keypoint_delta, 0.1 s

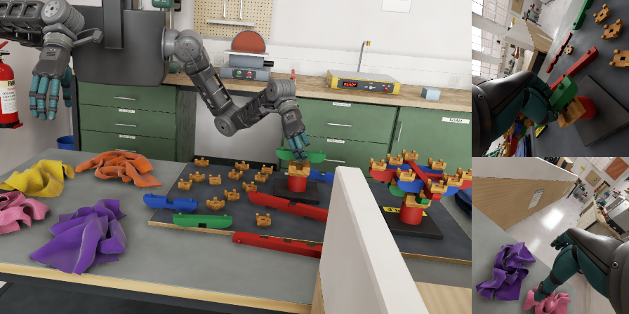R -391 244 928, 0 100 0, 2 0 -100, 96, tips 15 -12 123, 21 106 124, 4 106 125, -13 107 122. L 234 409 1190, 50 86 -7, 12 1 99, 16, tips 15 -28 124, 24 -59 126, 7 -60 125, -10 -43 56. Base. Camera 549, 2 34 94, 100 -7 0

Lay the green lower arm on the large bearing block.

R500500500 L501502499496500484500500514t501492498i499505499m500503499r500500500 B500500500
